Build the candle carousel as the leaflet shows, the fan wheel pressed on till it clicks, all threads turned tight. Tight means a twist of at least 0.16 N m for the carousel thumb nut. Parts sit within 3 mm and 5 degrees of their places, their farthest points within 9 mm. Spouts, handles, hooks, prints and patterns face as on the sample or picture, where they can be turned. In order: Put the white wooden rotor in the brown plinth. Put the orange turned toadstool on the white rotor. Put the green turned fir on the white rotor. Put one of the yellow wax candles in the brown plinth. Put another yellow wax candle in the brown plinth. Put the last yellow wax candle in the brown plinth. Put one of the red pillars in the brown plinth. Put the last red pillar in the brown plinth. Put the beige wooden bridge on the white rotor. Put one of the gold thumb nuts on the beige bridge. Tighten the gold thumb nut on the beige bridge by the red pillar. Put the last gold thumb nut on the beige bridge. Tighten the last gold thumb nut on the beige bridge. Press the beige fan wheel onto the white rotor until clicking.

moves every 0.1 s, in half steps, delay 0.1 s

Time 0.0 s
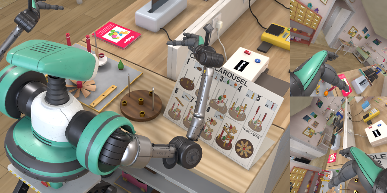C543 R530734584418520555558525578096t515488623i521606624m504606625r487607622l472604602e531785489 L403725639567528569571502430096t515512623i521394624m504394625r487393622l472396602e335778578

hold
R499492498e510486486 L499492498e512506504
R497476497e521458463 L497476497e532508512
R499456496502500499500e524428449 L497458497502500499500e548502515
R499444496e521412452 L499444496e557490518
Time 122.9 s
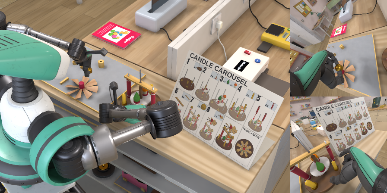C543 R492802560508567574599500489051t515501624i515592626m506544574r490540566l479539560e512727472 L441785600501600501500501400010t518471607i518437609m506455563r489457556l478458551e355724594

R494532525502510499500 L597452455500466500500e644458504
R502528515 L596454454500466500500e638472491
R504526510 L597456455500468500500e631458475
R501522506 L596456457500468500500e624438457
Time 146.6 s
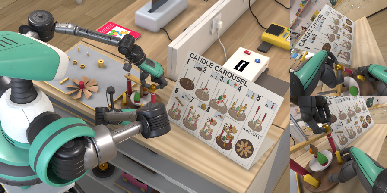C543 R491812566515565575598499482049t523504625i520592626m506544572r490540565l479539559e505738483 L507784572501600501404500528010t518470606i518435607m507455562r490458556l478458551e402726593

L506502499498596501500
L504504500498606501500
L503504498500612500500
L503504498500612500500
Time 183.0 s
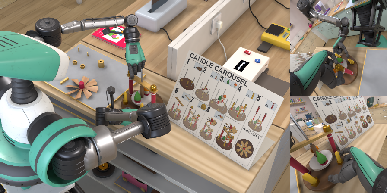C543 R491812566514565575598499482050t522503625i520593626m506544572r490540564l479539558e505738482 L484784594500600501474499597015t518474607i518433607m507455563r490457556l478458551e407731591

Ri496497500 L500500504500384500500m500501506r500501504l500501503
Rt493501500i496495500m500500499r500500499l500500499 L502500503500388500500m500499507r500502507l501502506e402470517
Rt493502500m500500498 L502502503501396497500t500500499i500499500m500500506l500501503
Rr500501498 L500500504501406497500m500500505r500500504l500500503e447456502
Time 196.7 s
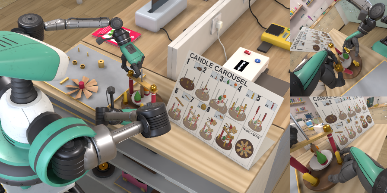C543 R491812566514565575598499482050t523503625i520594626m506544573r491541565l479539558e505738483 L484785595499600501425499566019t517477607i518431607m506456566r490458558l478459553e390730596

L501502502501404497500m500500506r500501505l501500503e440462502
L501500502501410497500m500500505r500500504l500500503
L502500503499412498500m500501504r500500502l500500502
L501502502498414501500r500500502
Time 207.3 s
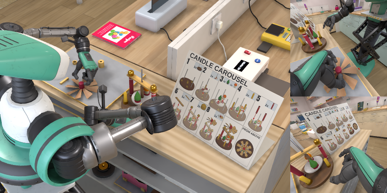C543 R485799549520566572596500473052t515501625i515592626m506543574r491541566l478539559e509728478 L427808607465587464428500569024t516480606i517426607m506457574r490459566l479461559e367739596

L500524500i500505500
L500512500i500505500
L499502498502500499500t500498500i500505500
Lt501497500i501505500
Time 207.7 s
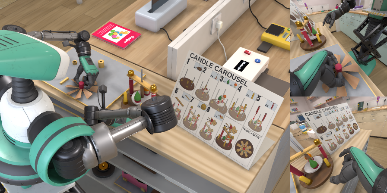C543 R486799549520567572596500473052t515501625i515592626m506543574r491541566l478539559e509728478 L428813607466587464427500569017t516477607i517433608m506457574r490459566l479461559e369741596

L500498500t501496500i501505500
Lt501496500i501505500
L500500500t500496500i500505500
Lt500498499i500502499
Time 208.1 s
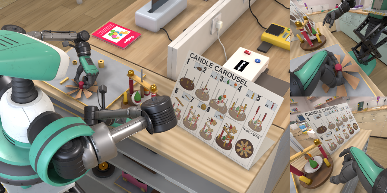C543 R486799549520566572596500473052t515501625i515592626m506543574r491541566l478539559e509728478 L428813607466587465427500569011t517473607i518438608m506457574r490459566l479461559e369741596

L500486500t501490495i502510494m500500498r500500498l500500499
L500468500t502481491i504517489m500500497r500500497l501500497
L506444499500494500500t502479489i504520486m500500497e482474502
L515428493500488500500t502478488i505523485m500500497r500500497e478468502
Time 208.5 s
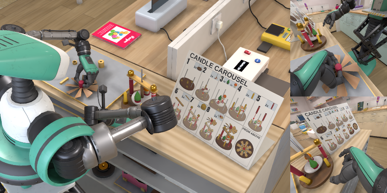C543 R486799549520567572596500473052t515501625i515592626m506543574r491541566l478539559e509728478 L428809607466587465427500569010t518472607i518438608m506457572r490459563l479461557e367739596

L532418487500480500500t501477487m500500497r500500497l501500498
L549416481500474500500m500500497l500500498
L565418476498468501500m500500497r500500497l500500498
L571424474498466501500m500500497l500500498
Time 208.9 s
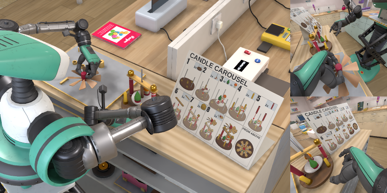C543 R485799549520566572596500473052t515501625i515592626m506543574r491541566l478539559e509728478 L435793604472587460418499557009t519471607i518438608m506456568r490459561l479461555e363734596

L575430472499464498500
L577434473499464498500m500500497r500499497l500499498
L578438470500462500500
L578442470500462500500e506478501
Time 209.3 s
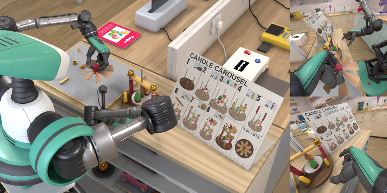C543 R486799549520566572596500473052t515501625i515592626m506543574r491541566l478539559e509728478 L451779598483587454406500535009t519471608i518438609m507456565r490459558l479460552e363731596

L577444468499462498500m500499498r499499499l500499499e508476502
L578444470499462498500
L580442469500462500500
L581440468500462500500
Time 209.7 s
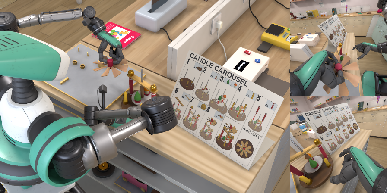C543 R485799549520567572596500473052t515501625i515592626m506543574r491541566l478539559e509728478 L465769593494587451401500513010t519471608i518438609m507456563r490458556l478459551e365727597

L583442467502464499500
L586448465502466499500
L581462468500472500500e549470500
L573478470499476498500e548472498
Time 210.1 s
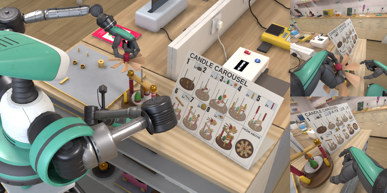C543 R485799549520566572596500473052t515501625i515592626m506543574r491541566l478539559e509728478 L485756586507587451401500486010t519471608i518438609m507455563r490458556l478459551e375721597

L555500479499482498500
L535518485500488500500
L516530495500492500500
L505534497
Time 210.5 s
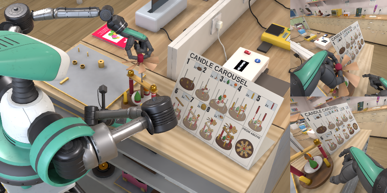C543 R486799549520566572596500473052t515501625i515592626m506543574r491541566l478539559e509728478 L495756582513587452403500475010t519471608i518438609m507455563r490458556l478459551e380719597

L500526500
L500510500502498499500
L500500500
hold
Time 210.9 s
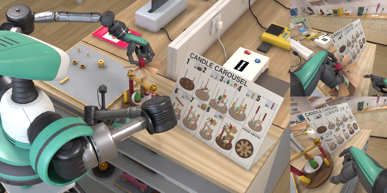C543 R486799549520567572596500473052t515501625i515592626m506543574r491541566l478539559e509728478 L496761582514587453404501473010t519471608i518438609m507455563r490458556l478459551e381720597

hold
L498500501499508498500
L499500503501516497500
L499502503
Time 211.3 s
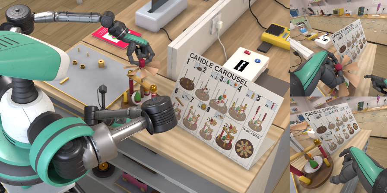C543 R486799549520566572596500473052t515501625i515592626m506543574r491541566l478539559e509728478 L495761582513587452403502476010t519471608i518438609m507455563r490458556l478459551e381721597

L500504500
L497510499
L499516498
L500520500
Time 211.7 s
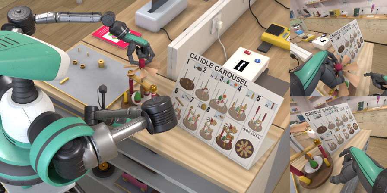C543 R486799549520566572596500473052t515501625i515592626m506543574r491541566l478539559e509728478 L495763582512587452402502480010t519471608i518438609m507455563r490458556l478459551e381723597

L500522500t499478486r500499499l500499500
L500520500
L500520500
L500518500
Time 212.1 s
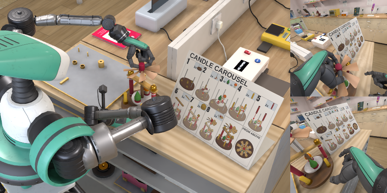C543 R486799549520567572596500473052t515501625i515592626m506543574r491541566l478539559e509728478 L495767582512587452402502480010t517471608i518437609m507455563r490457556l478458551e381724597

L500520500e504500500
L499526498
L497532499
hold
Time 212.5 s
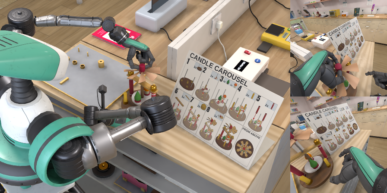C543 R485798548520566572596500473052t515501625i515592626m506543574r491541566l478539559e509728478 L496768582513587452402504479009t518470607i518437609m507455563r490457556l478458551e381724597

L498532501t502478488
hold
hold
hold
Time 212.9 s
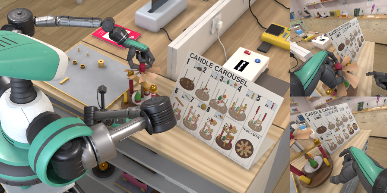C543 R485799548520566572596500473052t515501625i515592626m506543574r491541566l478539559e509728478 L496768582514587453402504479010t519470606i518436608m507455563r490457556l478458551e382724597

hold
L496546498
L497558499
L496560498
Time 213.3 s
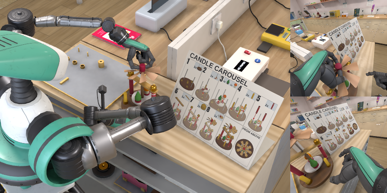C543 R485799548520566572596500473052t515501625i515592626m506543574r491541566l478539559e509728478 L496768582514587453402505479010t519471606i519436608m507455563r490457556l478458551e382724597

L497548499i504523489
L496524500
L496500500
L497488499
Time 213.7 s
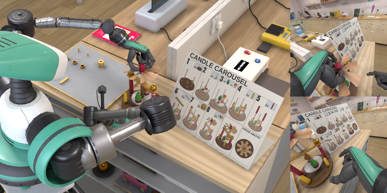C543 R485799548520566572596500473052t515501625i515592626m506543574r491541566l478539559e509728478 L496769582513587453402504479010t521471607i518438606m507455563r490457556l478458551e381725597

L499480498
L499482498
Lt503477486i505522485
hold
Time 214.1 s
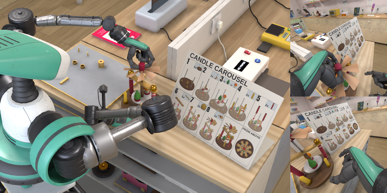C543 R486799549520566572596500473052t515501625i515592626m506543574r491541566l478539559e509728478 L496767582512587452402503480009t517471608i518438608m507455563r490457556l478458551e381724597

hold
hold
hold
hold
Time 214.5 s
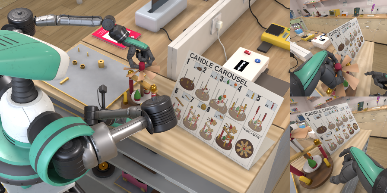C543 R486799549520567572596500473052t515501625i515592626m506543574r491541566l478539559e509728478 L496767582512587452402503480009t517471608i518438608m507455563r490457556l478458551e381724597

L499506498501512502500t504479488i505521486
L499512498500520500500t503484491i504518489
L501512497500516500500t503488493i503514492
Lt502490495i502512494m500499500
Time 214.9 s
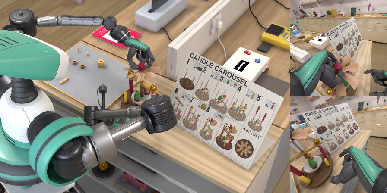C543 R485799549520566572596500473052t515501625i515592626m506543574r491541566l478539559e509728478 L495768582509587452401503486009t518471608i518438608m507455563r490457556l478458551e383725597

Lt502492495i502510494
Lt501493496i501509495
Lt501494497i501508496
Lt501495497
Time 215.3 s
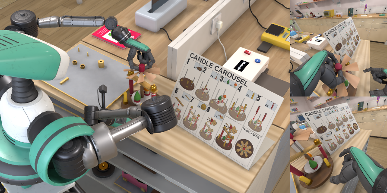C543 R486799549520566572596500473052t515501625i515592626m506543574r491541566l478539559e509728478 L495768582508587451401503489010t519471608i518438608m506455563r490457556l478458551e384726597

L500498500500502500500t501496498i501507497
L500498500500508500500
L498498501501508502500e509496499
Lt500496497e504496500
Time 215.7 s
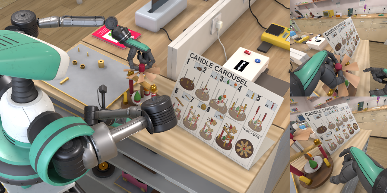C543 R486799549520566572596500473052t515501625i515592626m506543574r491541566l478539559e509728478 L495768582506587451400503492010t519472608i518438608m506454563r490457556l478458551e385726597

L500498500500502500500i501506497m500501501
Lr500500501
hold
Lt500497498i501505498
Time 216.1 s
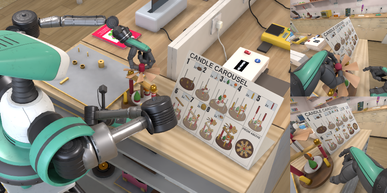C543 R486799549520567572596500473052t515501625i515592626m506543574r491541566l478539559e509728478 L495768582505587451400503494010t519472608i518438608m507455564r490457557l478458551e385726597

Lt500499499i500502499r500500499
Lt500501500i500499500
Lt500502500i500499500
Lt500502500i500498500
Lt500503500i500498500
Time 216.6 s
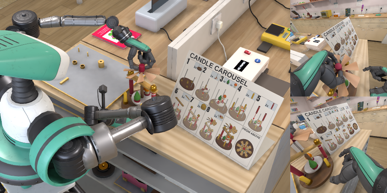C543 R486799549520566572596500473052t515501625i515592626m506543574r491541566l478539559e509728478 L495768582505587451400503493012t519473608i518436608m507455564r490457556l478458551e385726597

Lt499505500i499493500m500500501r500500501l500501501
Lt498509500i499489499m500501505r500503503l500500503
Lt497509500i499489499m500501507r500502506l500501504
Lt497505499m500501507r500501504l501503504
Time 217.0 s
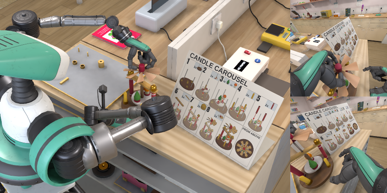C543 R486799549520566572596500473052t515501625i515592626m506543574r491541566l478539559e509728478 L495768582505587451400502493026t517482608i517426607m507457568r490460559l478459554e385726597

Li499497500m500500506r500500503l501502505
Lt500500499r500500502
L498498501r500500502
L497482507r500500502l500500502
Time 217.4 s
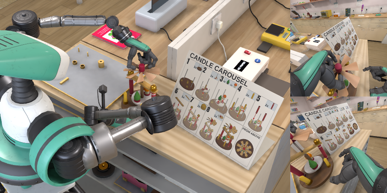C543 R486799549520566572596500473052t515501625i515592626m506543574r491541566l478539559e509728478 L495768582505587451400502494029t516484607i516423607m507457574r490460563l478461558e385726597

L497462514r500500502
L498436523r500500502e499474498
L498422527r500500502l501500500
L498414530
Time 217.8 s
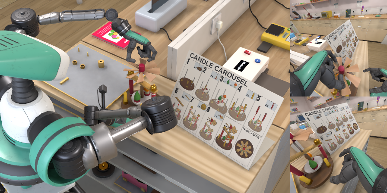C543 R485799549520567572596500473052t515501625i515592626m506543574r491541566l478539559e509728478 L495758586505587451400503493029t516484607i516423607m507457574r490460565l478461560e385722597

L498416527
L498432523
L498450515
L499476510
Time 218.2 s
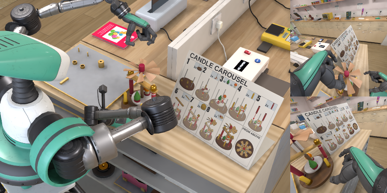C543 R486799549520566572596500473052t515501625i515592626m506543574r491541566l478539559e509728478 L494744591505587451400502493029t516484607i516423607m507457574r490460566l479461559e387718596

L499490503
hold
hold
hold
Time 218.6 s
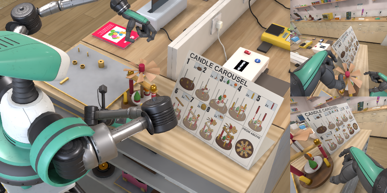C543 R486799549520567572596500473052t515501625i515592626m506543574r491541566l478539559e509728478 L494742591505587451400502493029t516484607i516423607m507457574r490460566l479461559e387718596

hold
hold
hold
hold
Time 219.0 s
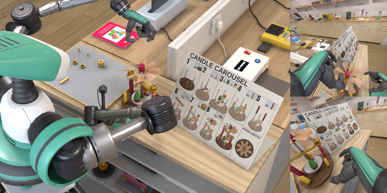C543 R486799549520566572596500473052t515501625i515592626m506543574r491541566l478539559e509728478 L494742591505587451400502493029t516484607i516423607m507457574r490460566l479461559e387718596

hold
hold
hold
hold
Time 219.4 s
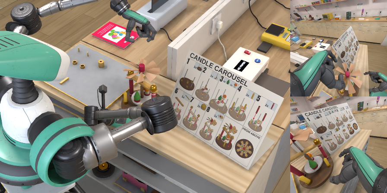C543 R486799549520566572596500473052t515501625i515592626m506543574r491541566l478539559e509728478 L494742591505587451400502493029t516484607i516423607m507457574r490460566l479461559e387718596

done
